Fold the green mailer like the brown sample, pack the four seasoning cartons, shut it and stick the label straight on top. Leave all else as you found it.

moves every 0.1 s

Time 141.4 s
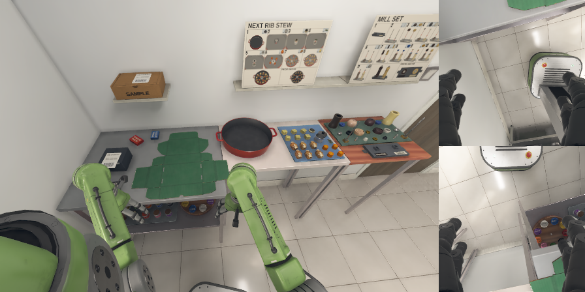C547 R519664317500600500401500517126t518426647i518574647m482574647r482426647e548617247 L411664317500600500599500483126t518574647i518426647m482426647r482574647e452622256

R501499499 L501499499
hold
Re500499500 Le499506501
R500500499
hold
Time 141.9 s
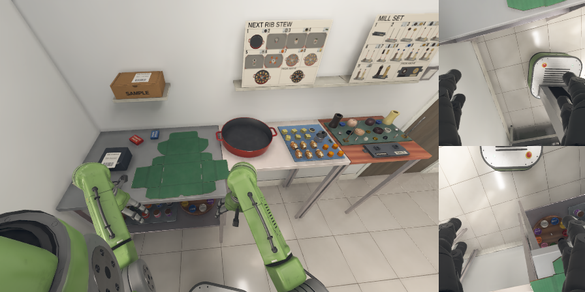C547 R519663317500600500401500517126t518426647i518574647m482574647r482426647e548615247 L411663317500600500599500483126t518574647i518426647m482426647r482574647e452623256

hold
hold
B501502502
B503510513
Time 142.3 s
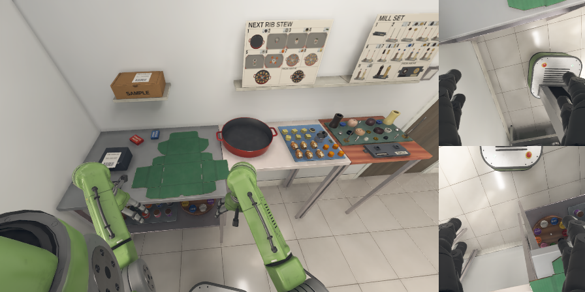C546 R518663317500600500401500517126t518426647i518574647m482574647r482426647e547616247 L411663318500600500599500483126t518574647i518426647m482426647r482574647e452623256

B507524531
L497501500 B511538549
B513547560
B514550563
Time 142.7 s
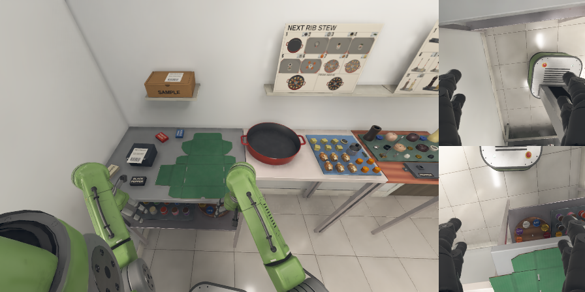C547 R517663317500600500401500517126t518426647i518574647m482574647r482426647e549615245 L409663318500600500599500483126t518574647i518426647m482426647r482574647e453623256

B513547558
B510537547
R506498494 B506523530
hold
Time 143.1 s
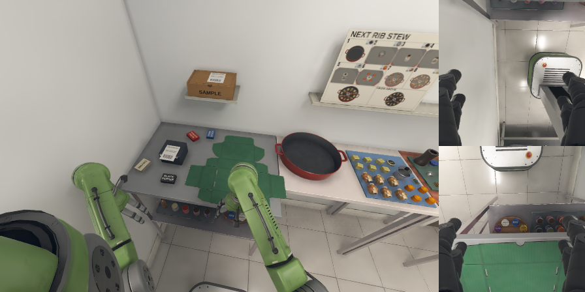C547 R521663316501600500401501517126t518426647i518574647m482574647r482426647e552615244 L413664316501600500599499483126t518574647i518426647m482426647r482574647e456622254

hold
hold
hold
hold
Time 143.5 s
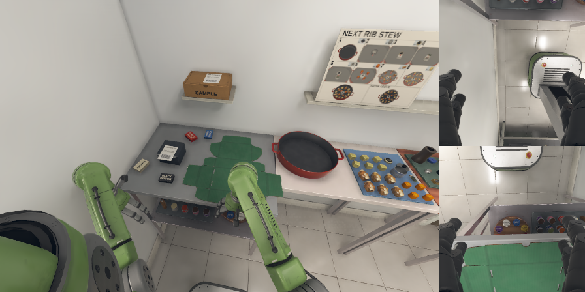C546 R518663317500600500401500517126t518426647i518574647m482574647r482426647e545616248 L410662318500600500599500483126t518574647i518426647m482426647r482574647e450623257

hold
hold
hold
hold
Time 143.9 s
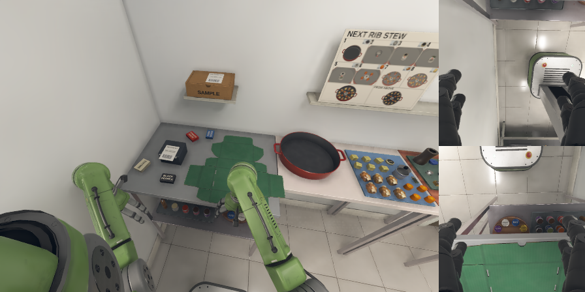C547 R519663317500600500401500517126t518426647i518574647m482574647r482426647e549615247 L411663317500600500599500483126t518574647i518426647m482426647r482574647e453623256

hold
hold
Rt500497498i500504498m500504498r500496498
Rt500488493i500512494m500512494r500488494
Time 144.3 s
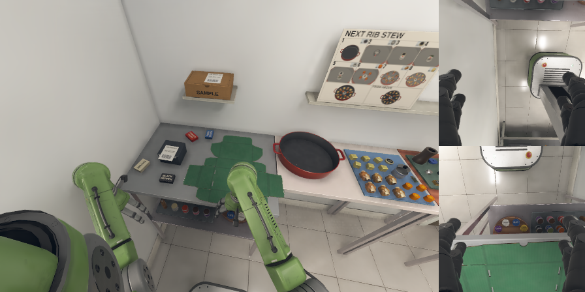C547 R518663317500600500401500517126t518425646i518575646m482575646r482425646e547615247 L411663317500600500599500483126t518574647i518426647m482426647r482574647e451623256

Rt500479486i500522487m500522487r500478487
Rt500477483i500524484m500524484r500476484
Rt500483487i500518487m500518487r500482487
Rt500492493
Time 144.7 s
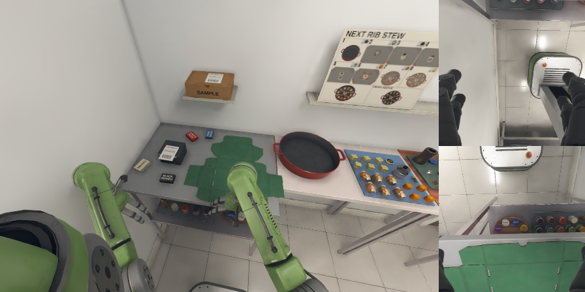C547 R519663317500600500401500517126t518400628i518600631m482600631r482400631e548615247 L411663317500600500599500483126t518574647i518426647m482426647r482574647e452623256

hold
hold
R501500502501500500500t500502501i500498501m500498501r500502501 L502499502501503500500
R503500506t500507506i500491505m500491505r500509505 L505499506501508501500
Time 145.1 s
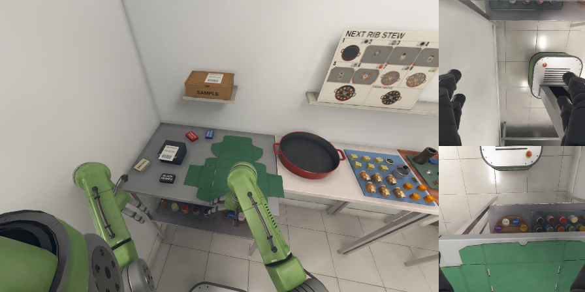C547 R519663318500600501401500517126t518400628i518600630m482600630r482400630e548616247 L411663318500600501598500480126t518574647i518426647m482426647r482574647e452623256

R507501513503499501500t500512510i500487509m500487509r500513509 L509499513502515502500e500499503
R511502519504499502500t500511509i500487508m500487508r500513508e500503503 L513499519503522502500e499501506
R513502524506499502500t500512509i500488508m500488508r500512508 L517499525504528502500
R514503527506499502500t500513508i500489507m500489507r500511507 L520498529504533503500
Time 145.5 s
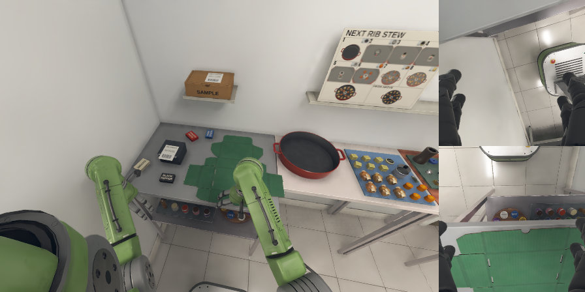C547 R523664326498600506401497515126t518414639i518585640m482585640r482415640e548616250 L416662327497600505586505449126t518574647i518426647m482426647r482574647e451623258

R515503529507499502500t500512507i500488507m500488507r500512507 L520498531504534503500
R515503529507499502500t500510506i500489506m500489506r500511506 L520498531505534502500
R514502529507499502500t500507504i500489504m500489504r500511504 L520498531505534502500
R514502528507499502500t500506502i500490502m500490502r500510502 L520498530505535503500
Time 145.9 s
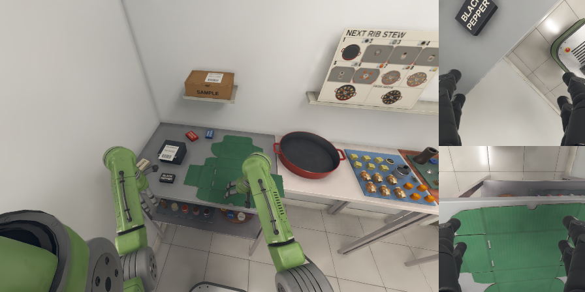C547 R528665339494599515401493513126t518426647i518572646m482572646r482428646e548619255 L425662341497599512551512415126t518574647i518426647m482426647r482574647e451626264

R515503528507499502500t500507500i500488500m500488500r500512500 L520498530505535503500
R515503528507499502500t500507500i500488500m500488500r500512500 L520498531505534503500
R515503529507499502500t500506500i500489500m500489500r500511500 L522499531505534503500
R515503529507499502500t500509500i500488500m500488500r500512500 L525499531505534503500
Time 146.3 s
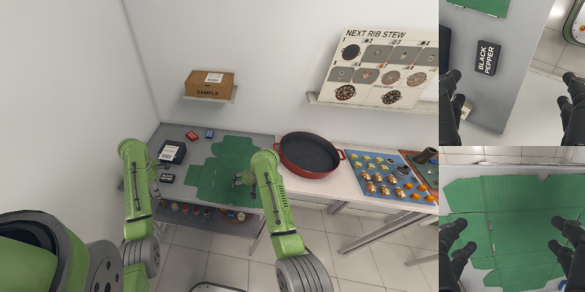C547 R534667352491597523401488511106t518435647i518558647m482558647r482442647e549620261 L433662354500598519505519402126t518574647i518426647m482426647r482574647e450628272

R515503529507499502500t500509500i500488500m500488500r500512500 L530501530505533504500
R514503528507499502500t500509500i500488500m500488500r500512500 L537502529506532506500
R514503528507499502500t500508500i500488500m500488500r500512500 L544504528506531507500
R515503528507499502500t500508500i500488500m500488500r500512500 L549505528507531507500
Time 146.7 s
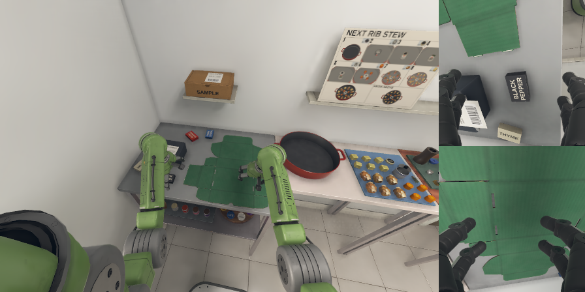C547 R540668364488594532402485508081t518447647i518543647m482543647r482457647e551621267 L449663367502597525459523412126t518574647i518426647m482426647r482574647e453629278

R515502528507499502500t500509500i500488500m500488500r500512500 L551506528507530507500
R514502528507499502500t500510500i500488500m500488500r500512500 L551507528507530508500
R514503528507499502500t500510500i500488500m500488500r500512500 L551507528507530508500
R514503529507499502500t500510500i500488500m500488500r500512500 L551506529507531508500
